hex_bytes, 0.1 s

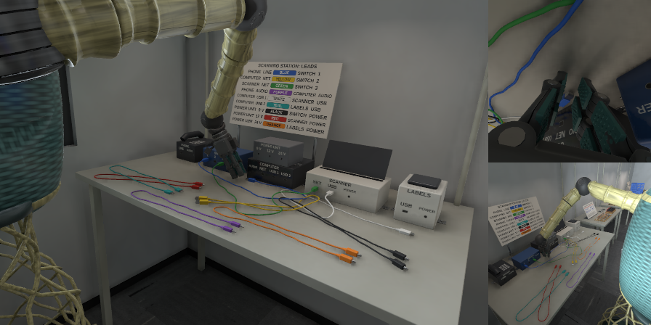R -10 372 1180, 46 89 -6, 24 -6 97, 20. Base. Camera 1188, 1 27 96, 100 -4 0

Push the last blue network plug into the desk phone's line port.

7CF80C7F27CD91C914D33800800800
